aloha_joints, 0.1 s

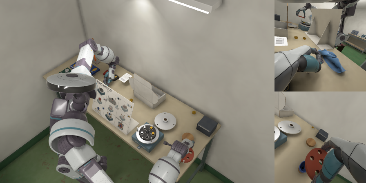R joints 67 46 -55 107 62 -64 5, 697 -126 960, 0 1 -100, 71 71 0, 119, tips 21 -11 152, 30 129 154, 6 128 155. L joints 41 89 -87 62 150 -93 -105, 118 740 820, -68 -32 -66, -43 90 0, 0, tips 44 -96 117, 40 -136 149, 7 -50 80. Torso joints 517. Base. Camera 388 -939 2440, 2 69 -72, 100 -7 -4
[0.713, 1.551, -1.511, 1.078, 2.626, -1.632, -1.831, 0.00, 0.044, -0.096, 0.117, 0.040, -0.136, 0.149, 0.007, -0.050, 0.080, 1.172, 0.808, -0.958, 1.867, 1.085, -1.108, 0.092, 1.00, 0.021, -0.011, 0.152, 0.030, 0.129, 0.154, 0.006, 0.128, 0.155, 0.517, 0.000, 0.000, 0.000]

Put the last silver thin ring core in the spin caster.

[0.717, 1.541, -1.507, 1.058, 2.619, -1.642, -1.828, 0.00, 0.044, -0.096, 0.117, 0.039, -0.136, 0.150, 0.007, -0.049, 0.081, 1.173, 0.808, -0.958, 1.868, 1.085, -1.109, 0.093, 0.88, 0.020, -0.004, 0.153, 0.029, 0.118, 0.156, 0.005, 0.123, 0.155, 0.517, 0.000, 0.000, 0.000]
